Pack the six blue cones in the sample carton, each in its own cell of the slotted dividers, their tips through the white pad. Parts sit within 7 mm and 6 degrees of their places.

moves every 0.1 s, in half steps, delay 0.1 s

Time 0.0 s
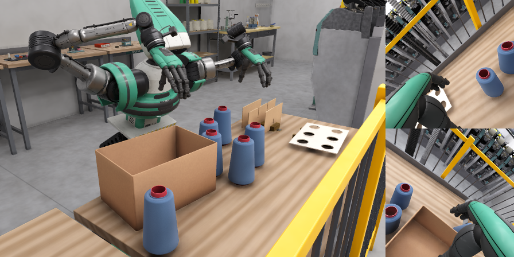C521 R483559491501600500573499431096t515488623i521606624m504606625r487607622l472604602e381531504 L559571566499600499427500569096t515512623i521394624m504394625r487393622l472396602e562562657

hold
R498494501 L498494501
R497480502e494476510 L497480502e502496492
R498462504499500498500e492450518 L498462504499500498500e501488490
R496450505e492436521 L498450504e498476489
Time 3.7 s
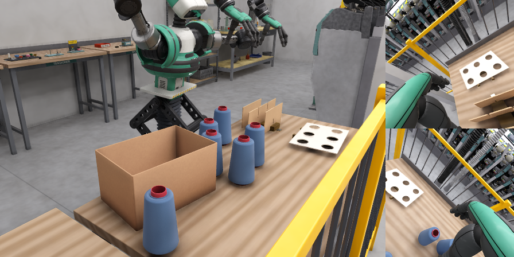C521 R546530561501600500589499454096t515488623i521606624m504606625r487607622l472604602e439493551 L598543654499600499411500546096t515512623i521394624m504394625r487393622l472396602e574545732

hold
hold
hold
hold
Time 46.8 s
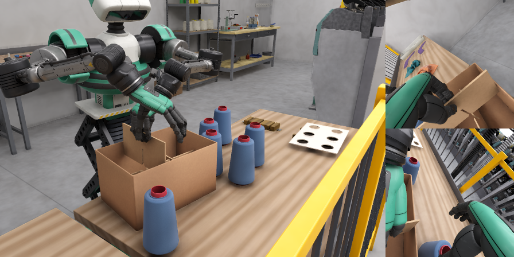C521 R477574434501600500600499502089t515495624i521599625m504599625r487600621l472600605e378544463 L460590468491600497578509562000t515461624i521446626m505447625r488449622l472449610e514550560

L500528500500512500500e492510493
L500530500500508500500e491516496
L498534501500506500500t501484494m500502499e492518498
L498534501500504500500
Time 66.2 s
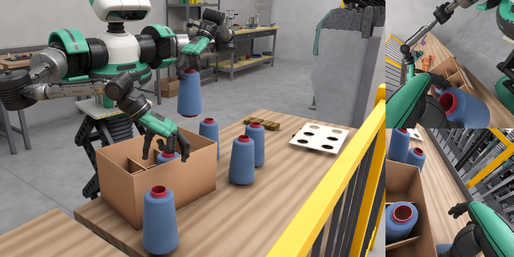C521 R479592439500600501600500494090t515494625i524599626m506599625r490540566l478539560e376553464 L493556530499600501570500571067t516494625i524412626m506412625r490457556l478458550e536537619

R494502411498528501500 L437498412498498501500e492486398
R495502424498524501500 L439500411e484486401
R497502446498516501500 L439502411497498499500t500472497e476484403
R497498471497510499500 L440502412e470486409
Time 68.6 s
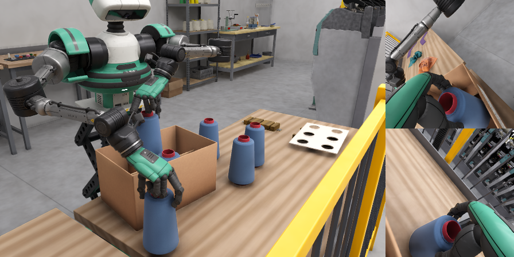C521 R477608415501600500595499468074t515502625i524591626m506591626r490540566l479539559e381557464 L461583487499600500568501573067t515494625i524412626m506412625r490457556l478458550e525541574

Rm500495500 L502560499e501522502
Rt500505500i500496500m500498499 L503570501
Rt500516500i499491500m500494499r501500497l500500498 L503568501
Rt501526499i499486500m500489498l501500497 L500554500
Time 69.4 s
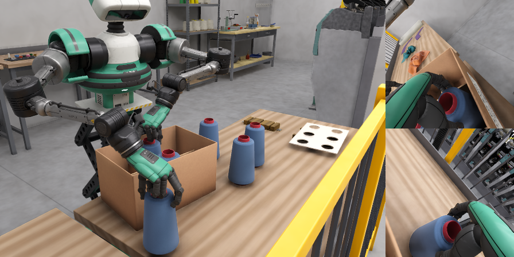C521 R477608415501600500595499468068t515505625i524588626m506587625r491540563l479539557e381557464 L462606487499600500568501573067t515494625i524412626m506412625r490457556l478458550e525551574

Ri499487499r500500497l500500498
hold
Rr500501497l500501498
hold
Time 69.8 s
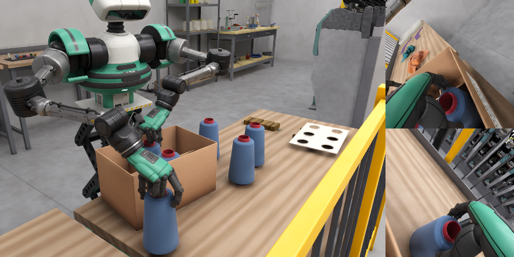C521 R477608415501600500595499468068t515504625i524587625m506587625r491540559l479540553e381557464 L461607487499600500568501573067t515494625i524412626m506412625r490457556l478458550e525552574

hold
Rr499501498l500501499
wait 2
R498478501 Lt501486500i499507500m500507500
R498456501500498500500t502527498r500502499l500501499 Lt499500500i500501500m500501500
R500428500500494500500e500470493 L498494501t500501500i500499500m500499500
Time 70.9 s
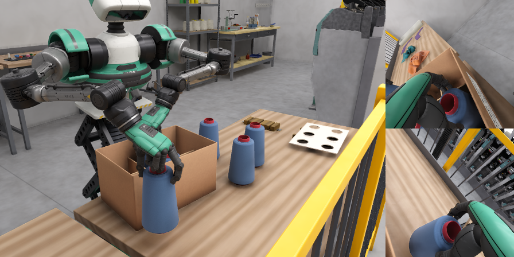C521 R477589416501600500596499473068t515504625i524587625m506587625r490543555l478542551e382550463 L461604487499600500568501573072t515497624i524410626m506410625r490457556l478458550e525551574

R493398516500488500500e506464499 L526438513502488499500t500503500i500497500m500497500r500501504e517462520
R489400525500486500500e501466497 L556454528500486500500t500506500i500494500m500493500r500503505l501502506e526474549
R483406538500484500500e493470500 L584476541500484500500m500496500r500502506l500501503e534490570
R474422555501482502500e477478500 L596490546500486500500r500500504e533498580
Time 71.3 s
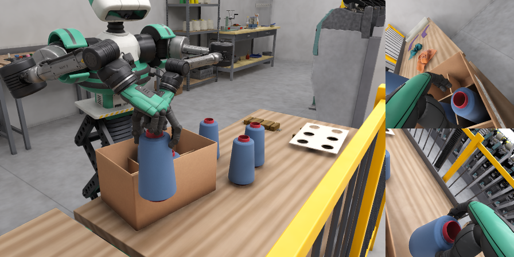C521 R475567419501600500599499483068t515504625i524587625m506587625r490543555l478542551e383543463 L468593490499600500562500578083t515502625i524404626m506405625r490458560l478460554e529544579

R467440570501482502500e462486502 L596494546500488500500r500499503l501501503e527500577
R460470579502482499500e446498503 L593496545500490500500r500500502e520502578
R456492584502484499500 L593498545502492499500e515502573
R458512582503486501500 L593500545503492501500r500501501l500500502e510502568
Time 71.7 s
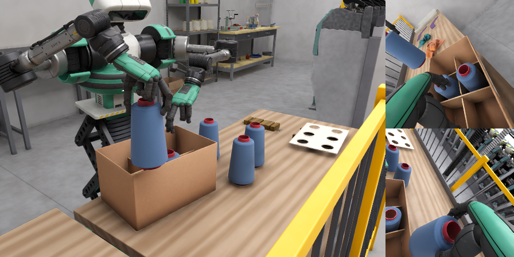C521 R469554433501600499600499496068t515504625i524587625m506587625r490543555l478542551e374540463 L489591500499600499554501584089t515505624i524401626m506401625r490459564l479461558e535544597

R464524574503488501500 L596502546503492501500r500500501e506504566
R476522554503492501500 L598502545500492500500r500500501e502502563
R484516532 L596502546500490500500
R491508517501498502500 L596500546502488499500
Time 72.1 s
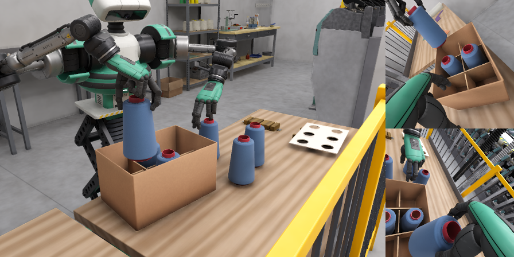C521 R461558448501600500600499505068t515504625i524587625m506587625r490543555l478542551e362542465 L510592510499600500549501587089t515505624i524401626m506401625r490460566l479461560e536545612

L595502544502488499500
L595502544500488500500
L596502546500488500500
L596502546502488499500e495494531
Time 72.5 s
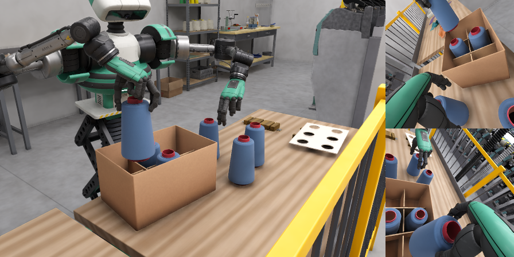C521 R460559450500600500600500506068t515504625i524587625m506587625r490543555l478542551e361542466 L531592519499600500541501591089t515505624i524401626m506401625r490460566l479461560e535546623

L592500543502488499500e495492524
R500498500 L579500537500488500500
L565500532500492500500
L543500521502494499500
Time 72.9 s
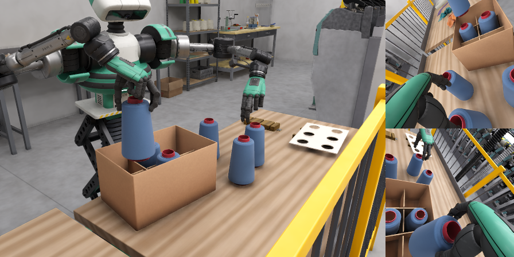C521 R460559450500600500600500506068t515504625i524587625m506587625r490543555l478542551e361542466 L551592529499600500532501595089t515505624i524401626m506401625r490460566l479461560e534545629

Rt500527498 L523500512
L509500504
hold
hold
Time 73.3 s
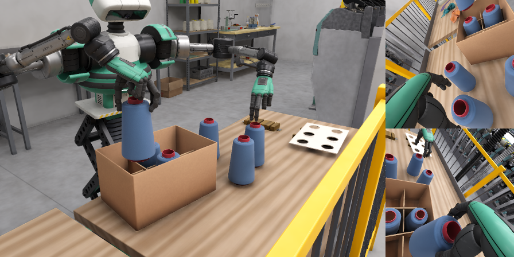C521 R460559450500600500600500506068t515504625i524587625m506587625r490543555l478542551e361542466 L558593532499600500530500595089t515505624i524401626m506401625r490460566l479461560e534545630

hold
R500510500499500498500 L500512500497500499500
R500524500 L500528500
R501540497 L500540500
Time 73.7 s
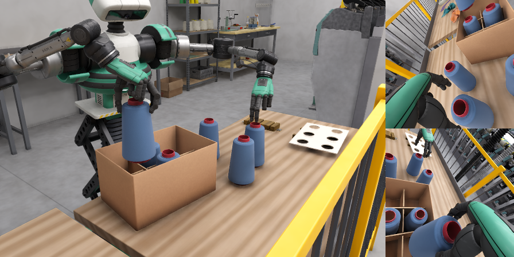C521 R460561450501600500600499506068t515504625i524587625m506587625r490543555l478542551e361542466 L558594532499600499530501595089t515505624i524401626m506401625r490460566l479461560e534545630

R501550497 L499546498
R499558494 L499544498
R498558492 L500538500t500498500i500502500m500503500
R499552494 L501528502t500495500i500504500m500505500
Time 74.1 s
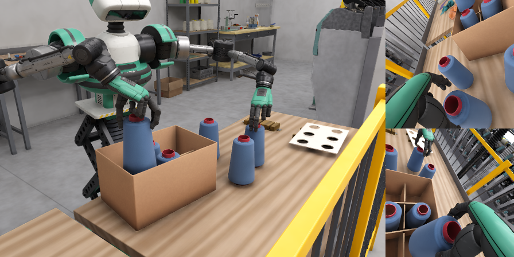C521 R460573449501600500600499506068t515504625i524587625m506587625r490543555l478542551e358545467 L558604531499600499530501595089t515505624i524401626m506401625r490460566l479461560e534548629

R501544497 L500520500t500493500i500506500m500507500
R500538500 L498512501t500490500i500510500m500510500
R500538500 Lt500497500i500501500m500502500
R498548501 L500500500t501488500i500505500m500506499r500500498l500499498
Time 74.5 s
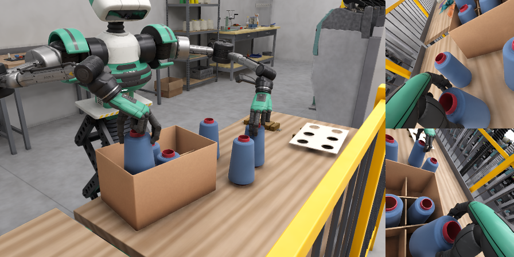C521 R461583448501600500600499506068t515504625i524587625m506587625r490543555l478542551e357548468 L558608531499600499530501595072t515497625i524410626m506410625r490460566l479461560e534550629

R499560503 L500500500t500498500i500499500m500502500r499500500l501500500
R499568503 Lt501488500i500506500m500507500r500500498l500500499
R499570503 L500500500t501479499i499510500m500511499r500500497l500500497
R499558503e498508501 Lt501474498i499513500m500514498l501500497
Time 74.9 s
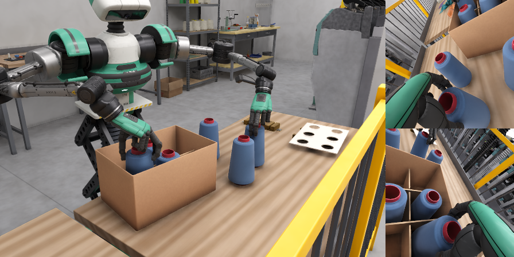C521 R461597448501600500600499506068t515504625i524587625m506587625r490543555l478542551e356551468 L558608531500600499530501595069t515495625i524410626m506411625r490460565l479461559e534550629

R501540502t502527497 Lr500500497e502494499
R500524500 Lt501473497i499513500m500515498r500500497l501499498
R499518503 Ll500500498
R500508500 Lr500500497l500500498
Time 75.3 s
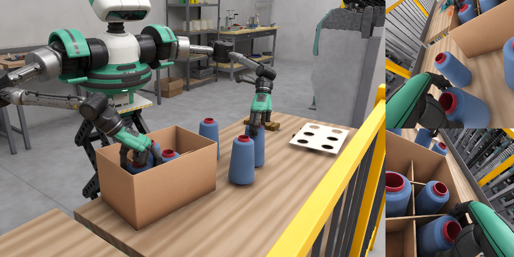C521 R461606448501600500600499506068t515504625i524587625m506587625r490543555l478542551e356553468 L558608531500600499530501595067t515494625i524411626m506411625r490460561l479460555e534549629

R500500500 Lr500499497l500500498
hold
R500498500
R500500500t501520499i499490500m500489499 L498496501r500499498l500499498
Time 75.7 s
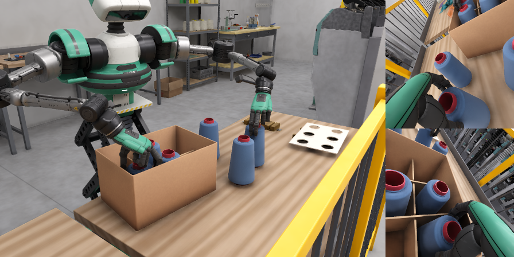C521 R461607448501600500600499506068t515504624i524587625m506587625r490543555l478542551e356553469 L558608531500600499530501595067t515493625i524411626m506411625r490459558l479460553e534549629

R500498500t500507500i500497500m500496500 L498480501
Rt500499500i500501500m500501500 L500456500
R500496500t500499500i500501500m500501500 L496428498t500474497r499499499l500499499
R500492500t500499500i500502500m500502500 L492408493500498500500
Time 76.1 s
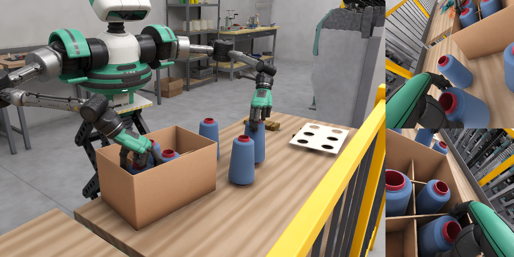C521 R461607448501600500600499506071t515502624i524588625m507587626r490543555l478542551e356553469 L558602531499600499530501595067t515494625i524411626m506411625r490458556l478459551e534548629

R500476500t500499500i500503500m500503500 L485400490500496500500
R500458500t500495500i500506500m500508500r500499501l500499501 L477398484500496500500e501468495
R503444501500504500500t500494500i500507500m500508500r500499502 L467404475500496500500
R511438503500508500500t500499500i500503500m500503500r500498506l501498505 L458410467500496500500
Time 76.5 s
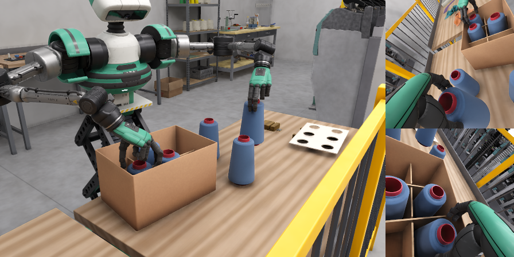C521 R461600448501600500600499506079t515499624i524593625m507593626r490543556l478542551e356552468 L554581528500600499527501596067t515494625i524411626m506411625r490458556l478458551e534543629

R542450505501514502500t500497500i500505500m500505500r500499504l501499503 L446422460500496500500
R575466505501518502500r500497505l501498506 L439430455
R594480506498518501500r500498504 L433442449500498500500
R595486507498516501500l500499504 L428452445500496500500e503472454
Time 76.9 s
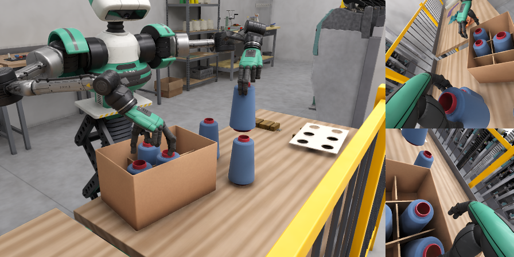C521 R472591449500600500600500495089t515495624i524599625m507598626r490540562l479539556e364551466 L542564519500600499525501597067t515494625i524412626m506411625r490458556l478458551e535538623

R586490508500512500500r500500502 L422460441e501472451
R574492508499508498500r500500502 L419468441498496501500e499476447
R551496505 L418476439e497482439
R530498503499502498500r500501501 L417480437500498500500e493480437
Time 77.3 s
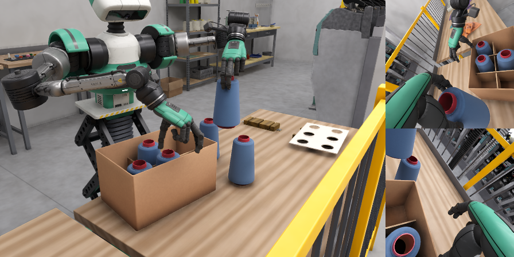C521 R490589451500600500599500487090t515494624i524599625m507599626r490539565l478539559e382552463 L525557506499600499522501597067t515494625i524412626m506411625r490458556l478458551e536532612

R514500501r500501501 L417486437500498500500e489480434
L417488437500498500500e485478435
R498500501500502500500 L420500442500496500500e482484434
R498498501 L428510447e481488439
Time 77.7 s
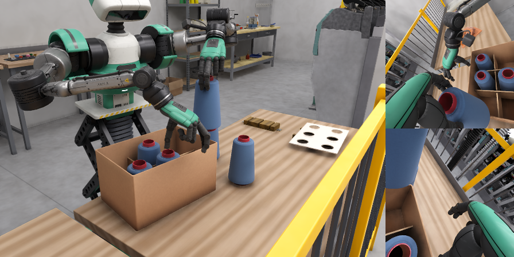C521 R493589451500600500599500486090t515494624i524599625m507599626r490540566l478539559e386552463 L507555492499600500521500598067t515494625i524412626m506411625r490458556l478458551e533528597

L450522462498496501500
L473526481t502473497r500499500
L490520494
hold
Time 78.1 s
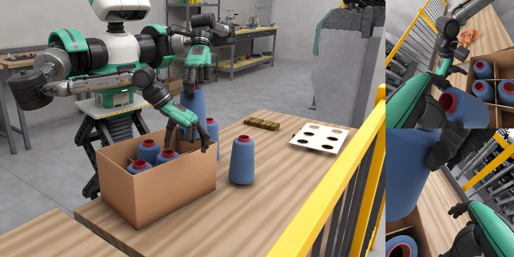C521 R493589451500600500599500485090t515494624i524599625m507599626r490540566l478539559e386552463 L497560485499600500518500598067t515494625i524411626m506411625r490457556l478458551e531527587

hold
L501498502499498498500
hold
L500496500500500500500
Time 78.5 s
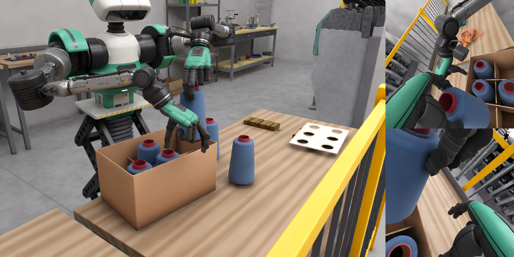C521 R493589451500600500599500485090t515494624i524599625m507599626r490540566l478539559e386552463 L497560485499600499518501598067t515494625i524411626m506411625r490457556l478458551e531527587

hold
L498498501
L499500503
L501510502
